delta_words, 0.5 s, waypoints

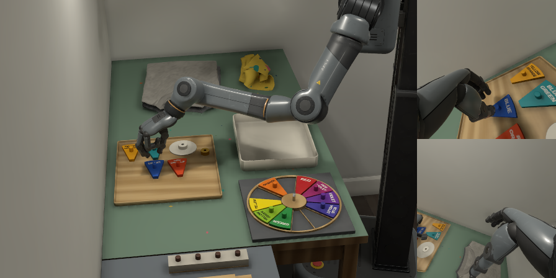R -93 701 2014, 0 100 0, -98 0 18, 96, tips 17 -13 122, 29 106 123, 6 107 125, -18 107 121. L -203 1111 1752, -6 100 -3, 94 7 35, 25, tips 17 -26 124, 25 -68 124, 6 -67 125, -13 -40 66. Base. Camera 1189, -2 52 85, 100 3 0

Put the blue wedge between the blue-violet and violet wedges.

R right 1 L right 2 down 37 near 1 cw 1 open 1t500500500i500500500m500500500r500500500 B500500500
